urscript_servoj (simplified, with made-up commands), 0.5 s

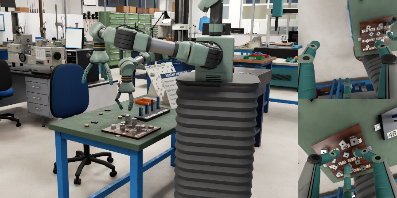R joints 85 26 -100 93 -124 93 25, 513 -104 108, 0 0 -100, -96 -28 0, 44, tips 0 -30 147, 26 15 147, -26 15 147. L joints 103 26 -95 78 -117 114 -76, 574 151 302, 0 0 -100, 0 -100 0, 142, tips 0 82 147, 71 -41 147, -71 -41 147. Torso joints 430. Base. Camera -39 1744 582, 22 -95 -22, -97 -22 1
right: servoj([1.4765, 0.4460, -1.7402, 1.6271, -2.1611, 1.6281, 0.4313])
right: rq_move(175)
right: set_thumb([0.000, -0.030, 0.147])
right: set_index([0.026, 0.015, 0.147])
right: set_middle([-0.026, 0.015, 0.147])
left: servoj([1.8000, 0.4549, -1.6521, 1.3631, -2.0375, 1.9976, -1.3249])
left: rq_move(0)
left: set_thumb([0.000, 0.082, 0.147])
left: set_index([0.071, -0.041, 0.147])
left: set_middle([-0.071, -0.041, 0.147])
set_torso([0.430])
set_base([0.000, 0.000, 0.0000])

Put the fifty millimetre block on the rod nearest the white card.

right: servoj([1.4188, 0.4976, -1.7189, 1.6081, -2.1999, 1.6153, 0.6125])
right: rq_move(189)
right: set_thumb([0.000, -0.028, 0.147])
right: set_index([0.024, 0.013, 0.147])
right: set_middle([-0.024, 0.013, 0.147])
